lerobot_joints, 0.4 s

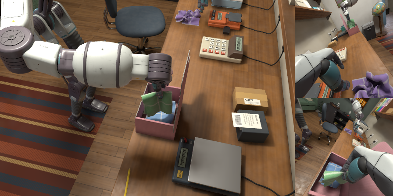R joints 98 55 -79 79 116 -77 -76, 743 -341 951, -1 -4 -100, -8 100 -4, 0, tips 13 46 153, 26 60 153, 9 56 79. L joints 107 74 -109 82 143 -50 -81, 662 499 866, 1 -16 -99, -48 87 -14, 30, tips 21 -23 153, 22 -93 154, 9 -54 93. Torso joints 476. Base. Camera 1005 -1024 1743, -28 60 -75, 91 42 0
{"right_j1.pos": 98.2, "right_j2.pos": 55.1, "right_j3.pos": -79.2, "right_j4.pos": 78.5, "right_j5.pos": 115.7, "right_j6.pos": -77.3, "right_j7.pos": -76.5, "right_grip.pos": 0, "right_thumb_x.pos": 13.3, "right_thumb_y.pos": 46.1, "right_thumb_z.pos": 152.9, "right_index_x.pos": 26.2, "right_index_y.pos": 59.6, "right_index_z.pos": 153.5, "right_middle_x.pos": 8.7, "right_middle_y.pos": 55.6, "right_middle_z.pos": 78.9, "left_j1.pos": 107.3, "left_j2.pos": 74.3, "left_j3.pos": -109.0, "left_j4.pos": 82.2, "left_j5.pos": 143.2, "left_j6.pos": -50.2, "left_j7.pos": -81.1, "left_grip.pos": 26, "left_thumb_x.pos": 21.1, "left_thumb_y.pos": -23.0, "left_thumb_z.pos": 153.1, "left_index_x.pos": 21.8, "left_index_y.pos": -93.3, "left_index_z.pos": 154.3, "left_middle_x.pos": 8.6, "left_middle_y.pos": -54.2, "left_middle_z.pos": 92.9, "t1.pos": 476.2, "forward.pos": 0.0, "left.pos": 0.0, "turn_left.pos": 0.0}

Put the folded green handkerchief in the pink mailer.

{"right_j1.pos": 99.3, "right_j2.pos": 54.0, "right_j3.pos": -82.4, "right_j4.pos": 79.6, "right_j5.pos": 107.9, "right_j6.pos": -76.1, "right_j7.pos": -68.6, "right_grip.pos": 0, "right_thumb_x.pos": 22.8, "right_thumb_y.pos": 64.9, "right_thumb_z.pos": 147.7, "right_index_x.pos": 29.0, "right_index_y.pos": 44.3, "right_index_z.pos": 147.0, "right_middle_x.pos": 8.7, "right_middle_y.pos": 55.6, "right_middle_z.pos": 79.0, "left_j1.pos": 107.3, "left_j2.pos": 74.3, "left_j3.pos": -109.0, "left_j4.pos": 82.2, "left_j5.pos": 143.2, "left_j6.pos": -50.2, "left_j7.pos": -81.1, "left_grip.pos": 25, "left_thumb_x.pos": 21.2, "left_thumb_y.pos": -22.7, "left_thumb_z.pos": 153.1, "left_index_x.pos": 21.1, "left_index_y.pos": -92.7, "left_index_z.pos": 154.1, "left_middle_x.pos": 8.6, "left_middle_y.pos": -54.2, "left_middle_z.pos": 93.0, "t1.pos": 476.2, "forward.pos": 0.0, "left.pos": -0.1, "turn_left.pos": 0.0}
